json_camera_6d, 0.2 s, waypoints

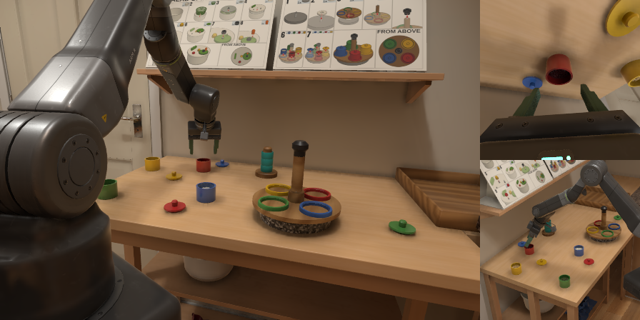R -134 -36 1034, -12 69 71, -98 2 -19, 75. Base. Camera 1168, 3 -97 -25
{"arm": {"position": [-0.134, -0.036, 1.034], "rotation": [0.150, 0.724, -0.673, -0.981, 0.023, -0.194], "gripper": 0.075}, "base": [0.000, 0.000, 0.000]}

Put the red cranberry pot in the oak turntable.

{"arm": {"position": [-0.134, -0.030, 1.035], "rotation": [0.150, 0.724, -0.674, -0.981, 0.023, -0.194], "gripper": 0.075}, "base": [0.000, 0.000, -0.001]}
